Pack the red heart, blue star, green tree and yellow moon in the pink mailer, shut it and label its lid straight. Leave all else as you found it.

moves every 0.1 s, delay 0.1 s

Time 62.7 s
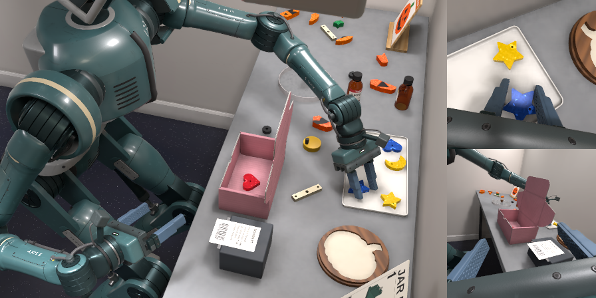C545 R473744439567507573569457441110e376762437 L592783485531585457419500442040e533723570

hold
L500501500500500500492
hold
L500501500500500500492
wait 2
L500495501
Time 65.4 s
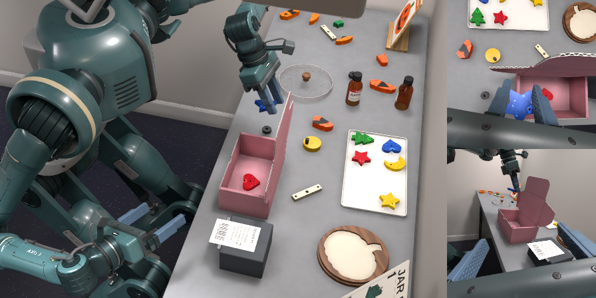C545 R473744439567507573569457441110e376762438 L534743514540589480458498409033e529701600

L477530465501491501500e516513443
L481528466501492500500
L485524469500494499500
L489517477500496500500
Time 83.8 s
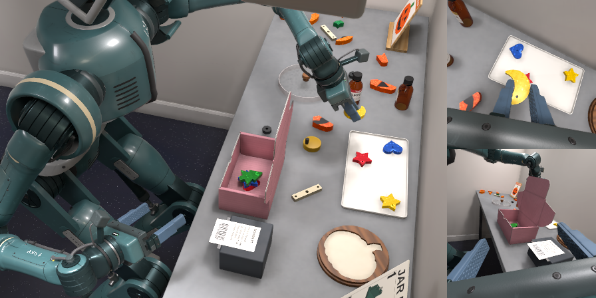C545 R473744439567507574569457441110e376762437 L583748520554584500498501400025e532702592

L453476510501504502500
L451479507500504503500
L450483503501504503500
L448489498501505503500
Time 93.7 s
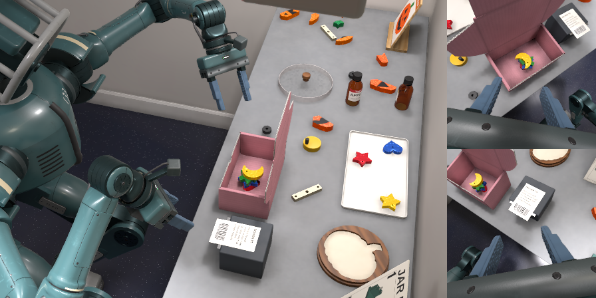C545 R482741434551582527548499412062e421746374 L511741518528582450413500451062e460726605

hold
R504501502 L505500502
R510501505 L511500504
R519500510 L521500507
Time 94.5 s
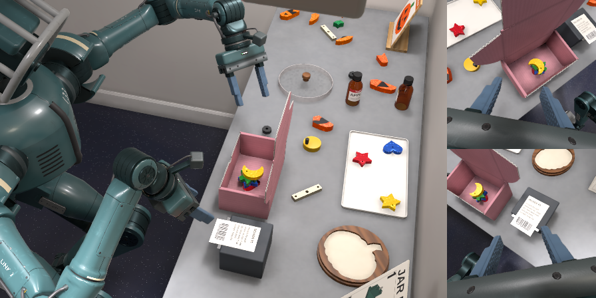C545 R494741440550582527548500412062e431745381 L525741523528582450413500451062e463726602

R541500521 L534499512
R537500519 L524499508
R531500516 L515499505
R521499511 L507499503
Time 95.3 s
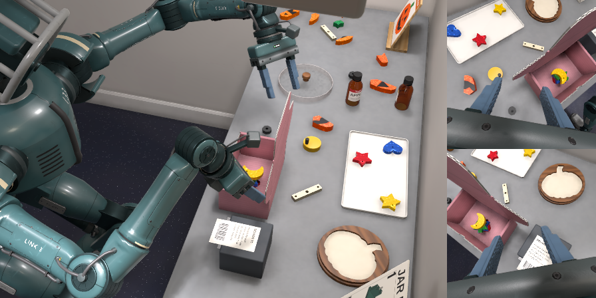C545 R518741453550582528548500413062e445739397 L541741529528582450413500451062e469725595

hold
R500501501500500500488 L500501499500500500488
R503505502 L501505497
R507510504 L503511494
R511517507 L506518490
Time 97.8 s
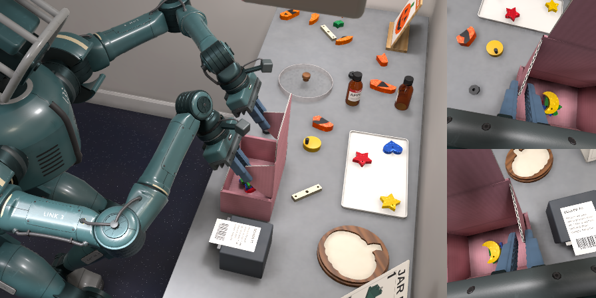C545 R518754472555582484472500404013e454735419 L531754514556582486475500403013e473723590

hold
hold
hold
hold
R498502500499500495500e499497493 L499502501499500495500
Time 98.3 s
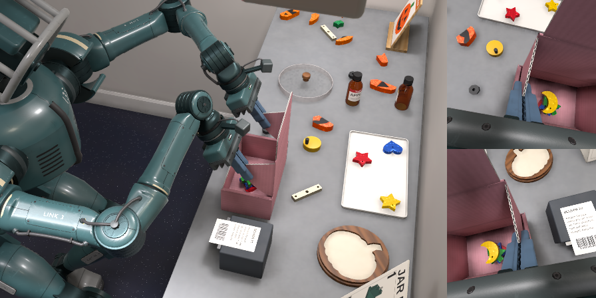C545 R518754472555582484472500404002e454735419 L531754514556582486475500403002e472723590

R496504501498500490500e498496488 L497505501498500490500
R495506501497500487500e497498488 L495507502497500487500
R494507501496500485500e498498491 L494508502496500485500
R494508502495500484500e498495493 L494509502496500484500
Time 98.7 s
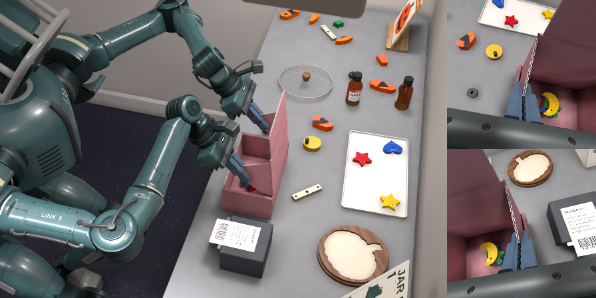C545 R516756472565574482472500404002e453734415 L530755514566573483475500403002e470726594

R494508502495500484500e498490494 L494509502496499484500
R495509501496500484500e499491498 L495511502495500485500
R496509501496499485500e499490498 L495511501496501486500
R496507500495497488500e499487499 L496508502498503488500
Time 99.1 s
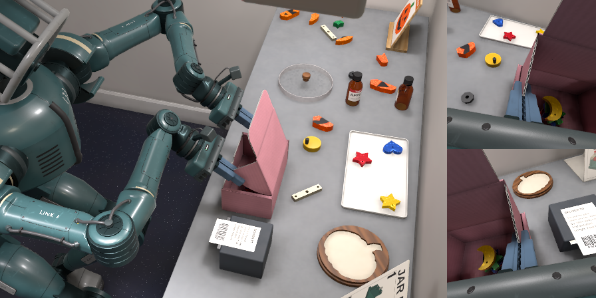C545 R514760473581554477472501404002e452731412 L528759515582553478475499403002e465732600

R497505498495495492500e498486498 L497506502500505491522
R499503499e498489497
R500502500499499499500e499495499 L500503500500501499500
R500501500e500500500
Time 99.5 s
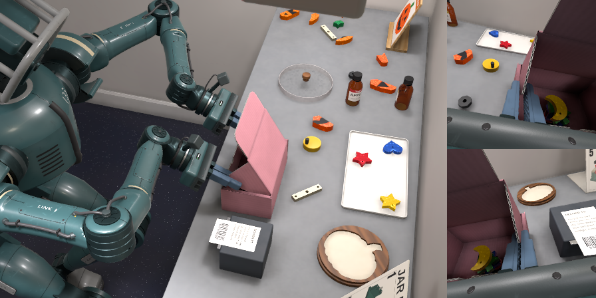C545 R513762472589541478477498403002e451725411 L526762516587541473470502405013e462736604

hold
hold
L499500501501500501500
L495497502501499504500
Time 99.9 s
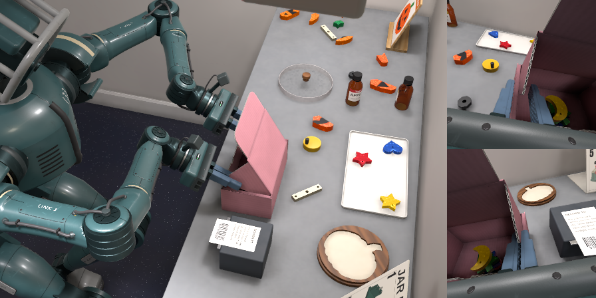C545 R513762472589541478477498403002e451725411 L526762516587540473470502405024e462736604

L489493503501499507500
L481487505502498511500
L476484507504499515500
L485481511507505512500
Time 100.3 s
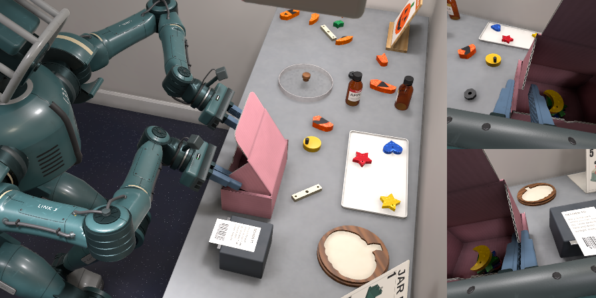C545 R513762472589541478477498403002e451725411 L522759517583550476472500404024e461733605

L498479514508512506500
L506479516507516503500
L510479515507517501500
L511480513507518500500
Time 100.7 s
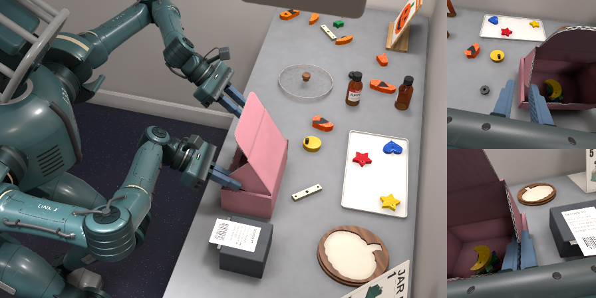C545 R513762472589541478477498403002e451725411 L519750523572562470457506410024e455728610

L511480510507518500540
L511480507507518500540
L511480504507518500540
L512480501507517500540e508490493
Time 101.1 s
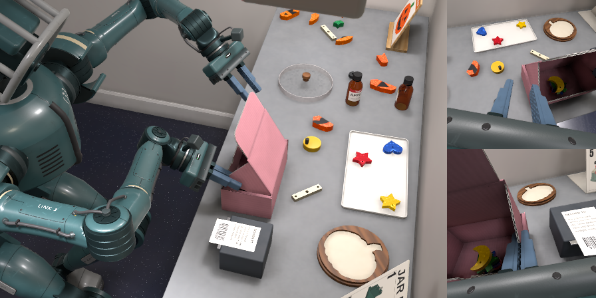C545 R513762472589541478477498403002e451725411 L523742528564565460438514423028e452727612

L512480498507517500539
R499502500499500498500 L511480495508518500500
R499504500499500495500e501496504 L511481494508518500500
R500504500499500496500 L511481493507517500500
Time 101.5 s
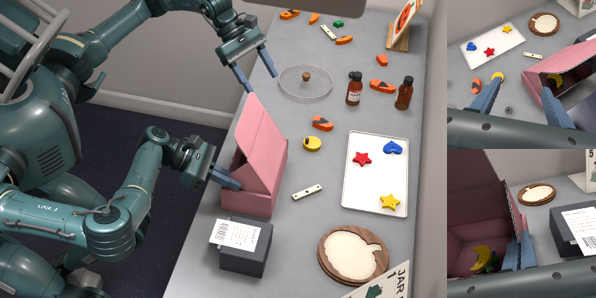C545 R513762472589539478477498403002e452726411 L529732527550571451418521447069e457723607

L510481492507517499500
L508484488507518499500
L507486484507518500500
L504490477507517500500
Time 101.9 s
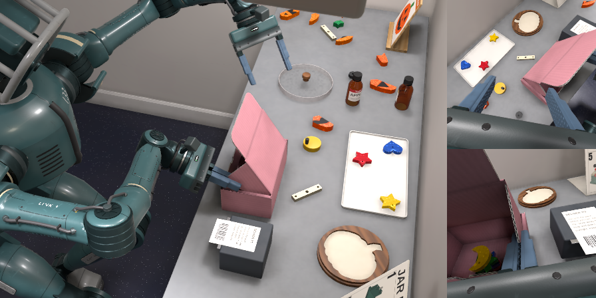C545 R512763473591536478477498403002e452724412 L533724523536576447407526474081e465718598

L500495471507517500500
L495502462507516500500
L491508454507516500500
L489510452506515500500
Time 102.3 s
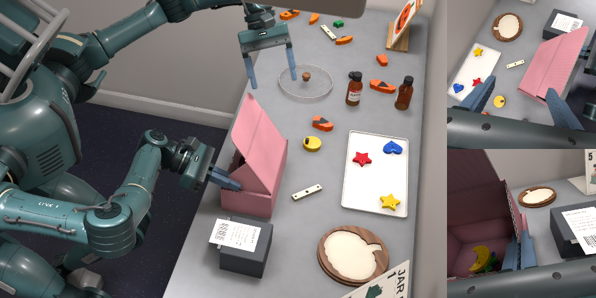C545 R513763473591536478477498403002e452724412 L533721513524581447404527498081e473713585

L490509457505513500500
L493506469504510500500
L496504482503506500500
L498502492
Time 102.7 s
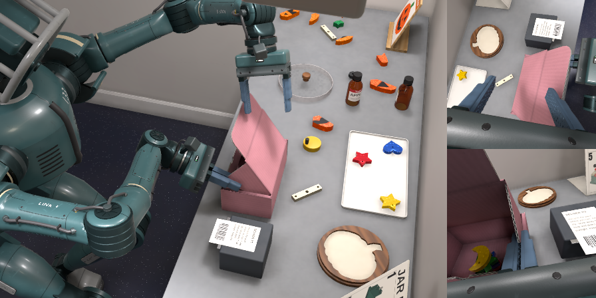C545 R513763473591536478477498403002e452724412 L529725493512586451406526522081e479711571

hold
hold
hold
hold
L496504500
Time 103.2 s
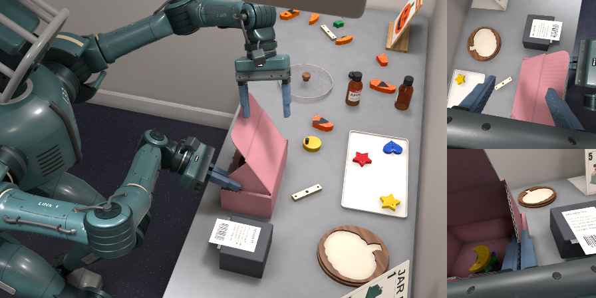C545 R513763473591536478477498403002e452724412 L528725490511587452407526525081e479711569

L491508500500499501500
L486515501501499506500
L484522502503500512500
R500500500 L486528502504500516500
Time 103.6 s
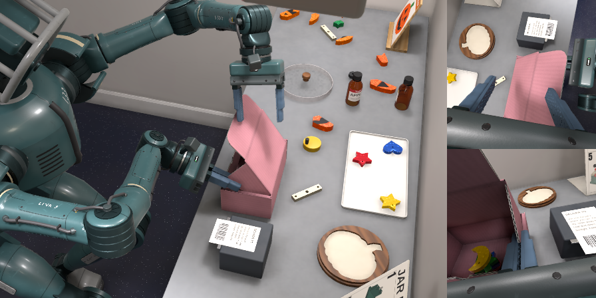C545 R512763473591536478477498403002e452725412 L524730490506588453405520524080e479713571

L490531502505500517500
L494531501505500517500e505509489
L497531500505500518500
L501529499505501518500
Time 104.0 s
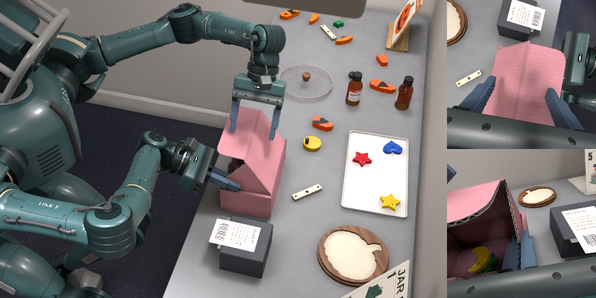C545 R512763473591535478477498403002e452725412 L520742491483590459403493525080e481717568

L504528498505501517500
L505523498504500513500
R501499499500500500514 L504517498502500509500
R500498500 L503510499501500504500
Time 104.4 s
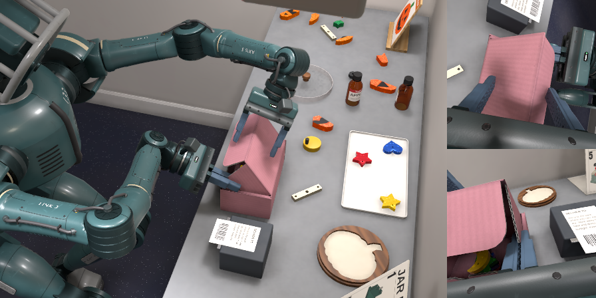C545 R512763473591536478477498403004e452725412 L522751491462585464408470524081e484721556

hold
hold
R500501500
hold
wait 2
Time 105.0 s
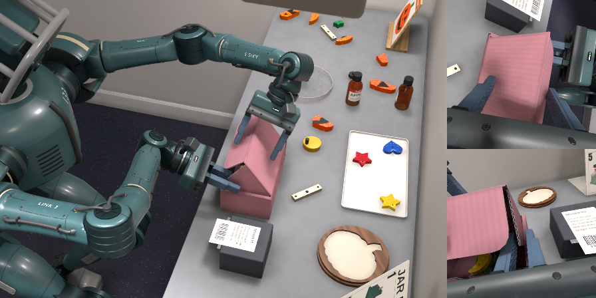C545 R512763473591536478477498403016e452724412 L522753491460585465409467524081e484722553

R494500502501501502500e500492503
R486500504501501503500e499482504
R475499506501500505500e498477506
R468499505501498507500e496479502
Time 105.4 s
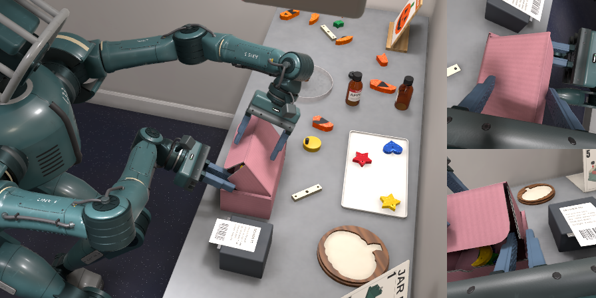C545 R508763474590539478477498403016e452721414 L522753491460585465409467524081e484722553

R475495497501491506500e489483481
R487492487501485504500
R492490483501482503500
R494489483500481502500 L501502499500500499494
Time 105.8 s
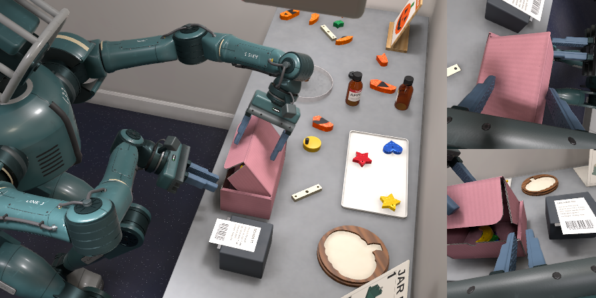C545 R499761472589545490489498401016e447713406 L522753491460585465409467524081e484722554

R494489482500481502500 L501503499499500496500
R493490481500482502500 L502505499498500493492
R493490481500482502500 L501507500497500489500
R493490482501482502500e456497465 L500508500497500488490
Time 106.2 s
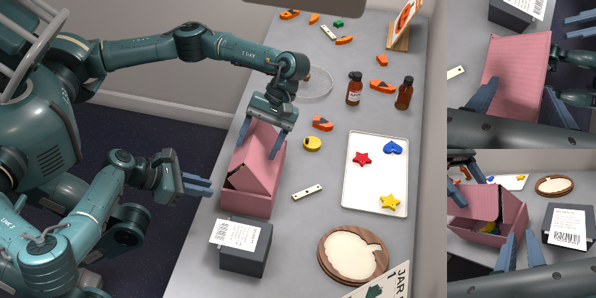C545 R495755463586548518521498402016e432712385 L522754490466587463407474525070e484722556

R494491485501484502500 L501508500498499489494
R496493489500488502500 L500507500498500491500
R498496494500493501500
hold
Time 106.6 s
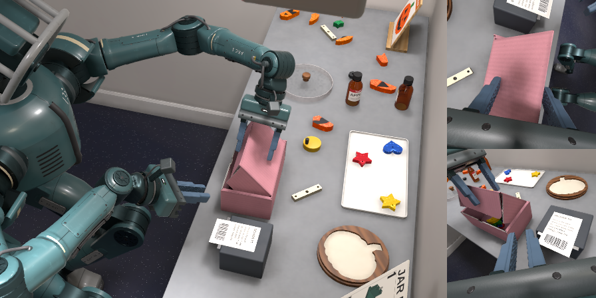C545 R493752457579550536541500409016e415711373 L522756490479589460404489525065e483724565

hold
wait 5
R501501500
hold
hold
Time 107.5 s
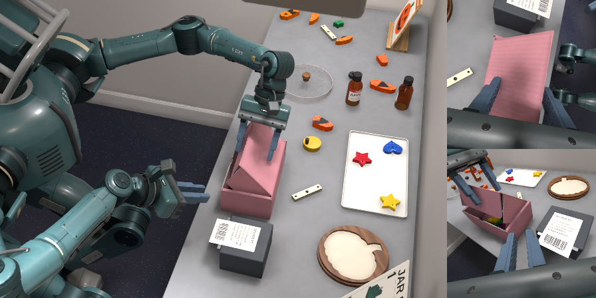C545 R493752457578550536542500409016e414711372 L522756490479589460404489525065e483724566

hold
L500504501499499495500
L499507501498499491500
L498509501497500488500
L498510501497500486500
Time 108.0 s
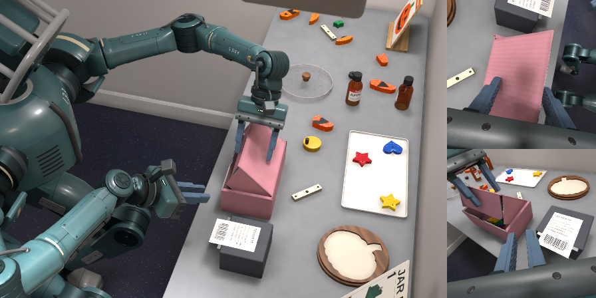C545 R493752457578550536542500409016e414711372 L521757491483589459403493525065e482724569

L497511501497500485500
L497511501497500486500
L498510501497500488500
L498508501498501491500
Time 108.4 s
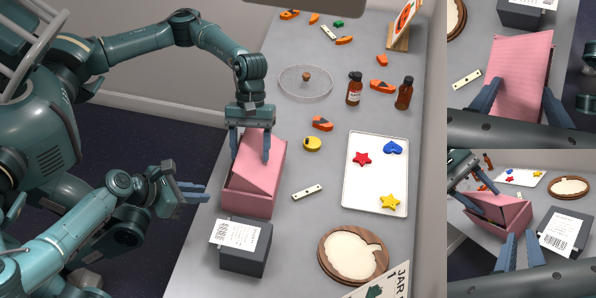C545 R493752457578550537542500409016e414711372 L520760491504589454404516524065e479727579

L499506501499501495500
hold
hold
hold
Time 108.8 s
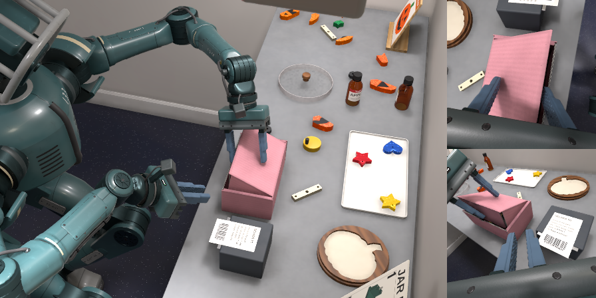C545 R493752457578550536542500409016e414711372 L519762491511587452406526524066e477728583

R500502499495500500539 L497502501502500505500e501496497
R499504498489499499500 L493502502503500510500
R499505497485498498500 L492503503504500514500
R499506496483497499500 L492504503505500517522
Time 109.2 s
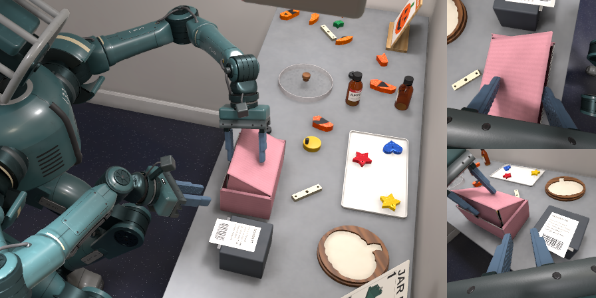C545 R493753456579553532543490410034e415709373 L518762492504588453405517524067e478727582

R499505496482497499500e506482512 L494508502505500517500
R499505496481498498500 L497511501504500515500
R499506495481498498500 L500513500503500510500
R499506495482497499500 L501512500
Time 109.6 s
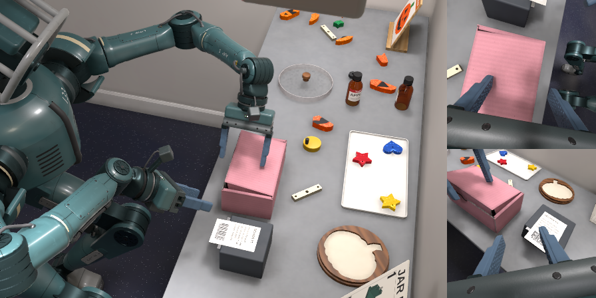C545 R492755455579558519546464419055e418702378 L515764492485589458403495525088e480727576

R499505495482497499500
R500505496482498499500e508484516
R500505496482498499500e508484518
R499504495482498498500e508487518
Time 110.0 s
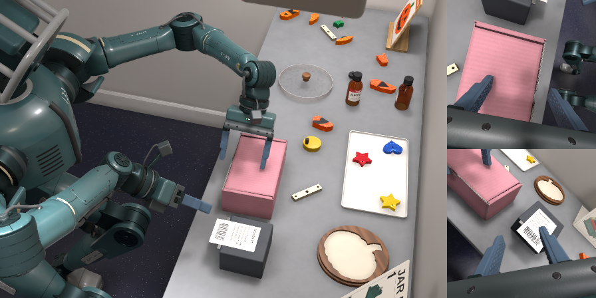C545 R492757453579560508548445432055e421697384 L515765492484590458403494525088e480728575

R499505495482498498500e508488517 L501500500
R499505496482497499500e508488518 L501493500
R499504496482497499500 L504480502499498501500
R499503495482498498500 L508470506496495500460
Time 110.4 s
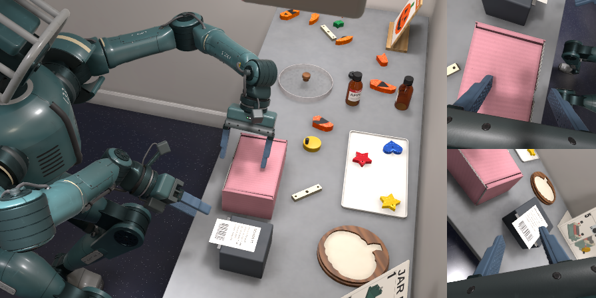C545 R491759451581558493549426454055e424691391 L516763492483590459403493525089e481727575

R499504495481498498500 L515473511493491499460
R499503496482498499500 L520479514491488498460
R499503497484498499500e507491520 L522481516490487498460
R499502497487498499500 L522481517490487498460
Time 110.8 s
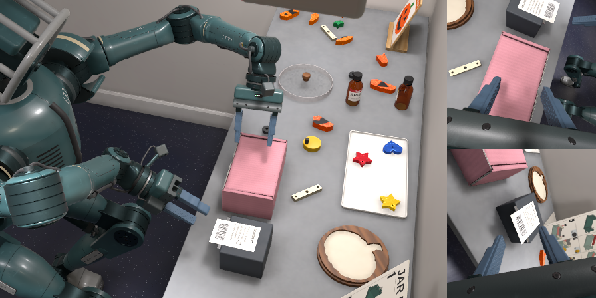C545 R491761448583553480549416478055e428687400 L523751497492584447401497511060e479725579

R499501498493499499500 L523482517491486498460
L521484516491487498460
R500501500 L516487512493490499462
L511491508495494499500
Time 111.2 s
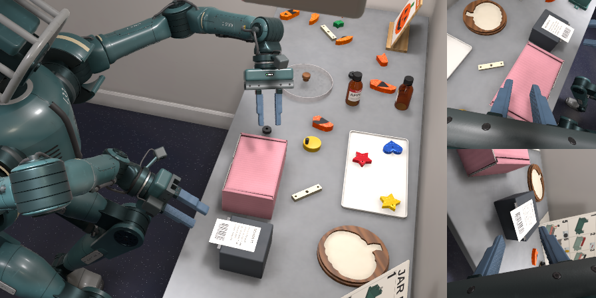C545 R490761448584550477548413487055e430686404 L531744504504577437400500493029e475725586

L505496503
L501500501499499500500
L500500500
L500500500
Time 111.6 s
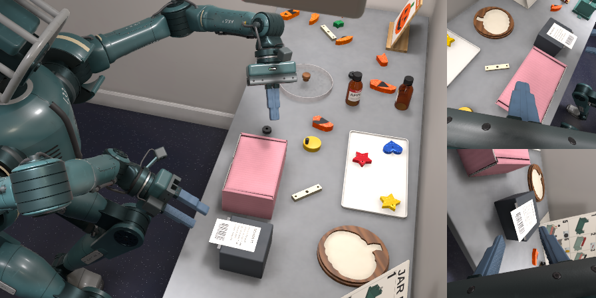C545 R490761448584550477548413486055e430686404 L534742506509574433401500487000e474726588

R501500500
R504502499
R507505498
R511507497
R514509497499501500500
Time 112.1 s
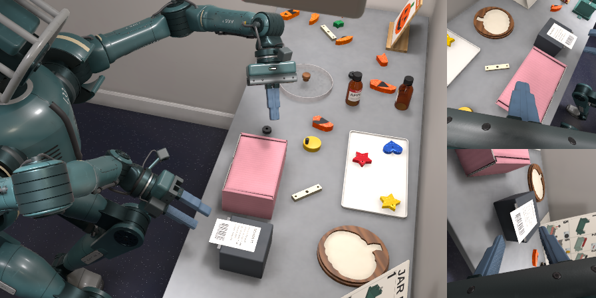C545 R492762448583550477548413486055e431687404 L534742506509574433401500487000e474726588

R514508496
R512507496500500500500
R510506497e503503501
R508505498
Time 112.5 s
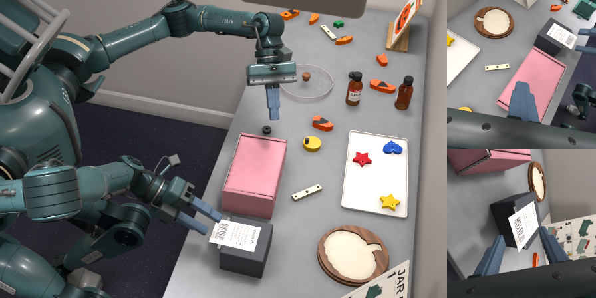C545 R498766446583550476548413486055e434690404 L534742506509574433401500487000e474726588

R504502499
hold
R500500500
R500500500500500500460
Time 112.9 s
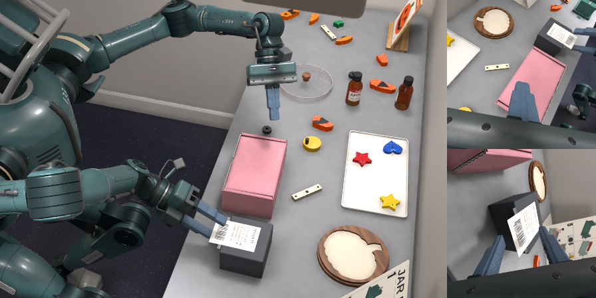C545 R500767445583550476548413486055e434691405 L534742506509574433401500487000e474726588

R500500500500500500460
R500500500500500500460
R500500500500500500460
R500500500500500500466
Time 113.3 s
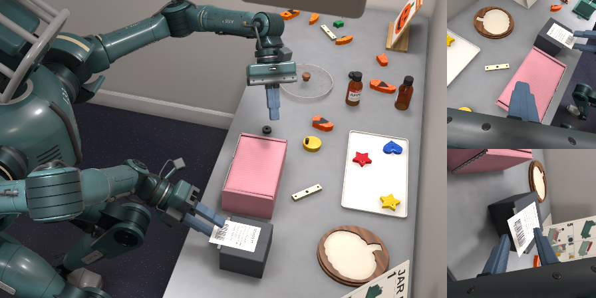C545 R500767445583550476548413486034e434691404 L534742506509574433401500487000e474726588

hold
hold
hold
hold
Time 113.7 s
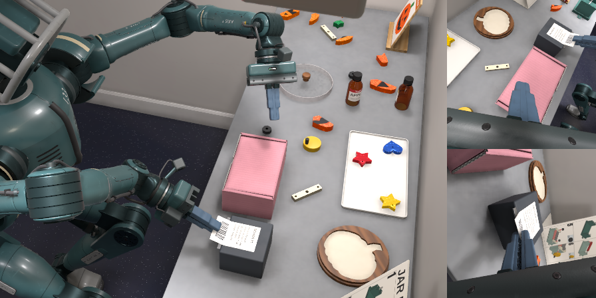C545 R500767445583550476548413486002e434691404 L534742506509574433401500487000e474726588

hold
R497498501
R496492502
R495484502
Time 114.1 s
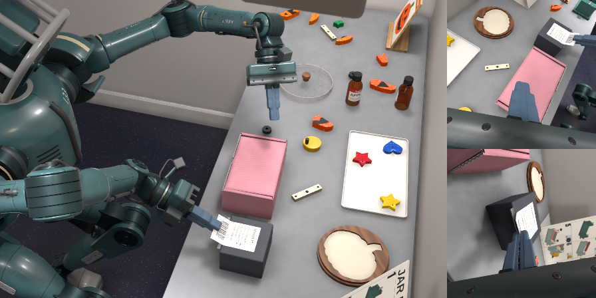C545 R500766445584549476547413487000e434690404 L534742506509574433401500487000e474726588

R496478501
R496472501
R497467503e481481499
R502465512e486481508
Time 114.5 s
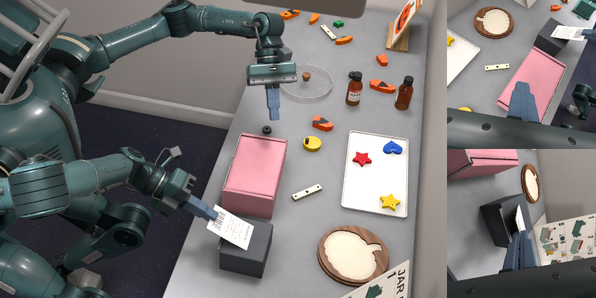C545 R498757446583550476548413486000e428685403 L534742506508574433401500487000e474726588

R507467525e495485517
R513481537500499500500e509493529
R517495544e520500538
R519502548500499500500e524505542
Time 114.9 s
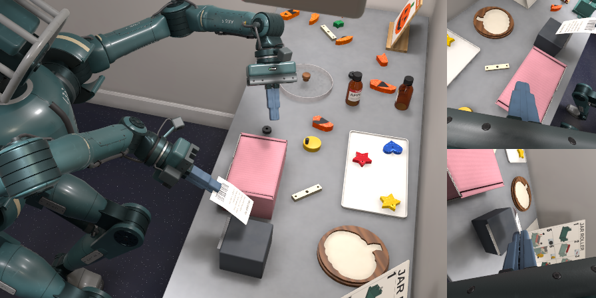C545 R501744456583550476548413487000e426679410 L534742506509574433401500487000e474726588

R519503548e522508542
R519502548e519510541
R519502547500499500500e516512540
R518502543500498499500
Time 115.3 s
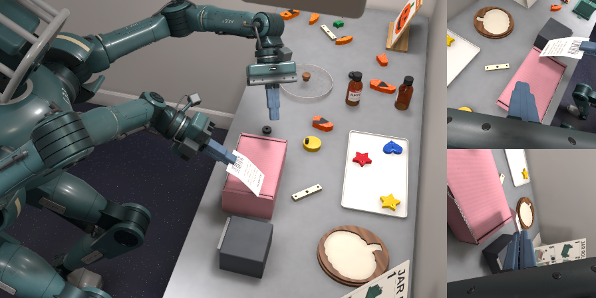C545 R510745477583550477549414487000e436682429 L534742506509574433401500487000e474726588

R515502538
R510501527
R506500516
R503500507
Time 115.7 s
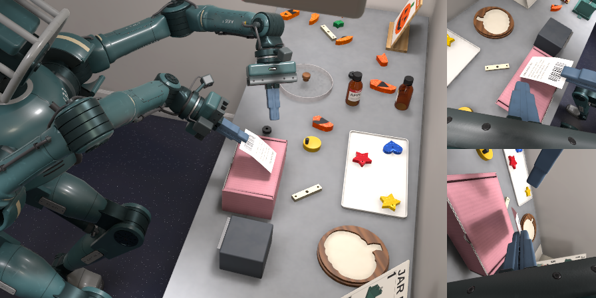C545 R516746493584550478549413488000e441688443 L534742506509574433401500487000e474726588

hold
hold
hold
hold
